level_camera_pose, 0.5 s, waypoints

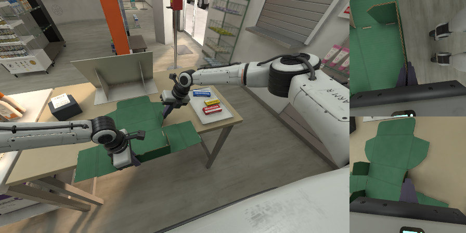R -58 505 459, -43 90 6, 85 38 36, 0. L -163 543 222, 13 99 5, 32 1 -95, 3. Base. Head -17 48. Camera 1359, 0 74 67, 100 0 0
R486626365457590506585538536000 L459636306513599505532501405003 B500500500 E500500

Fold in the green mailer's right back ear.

R473630361473595512591521535000 L459636306513599505531500405000 E501499
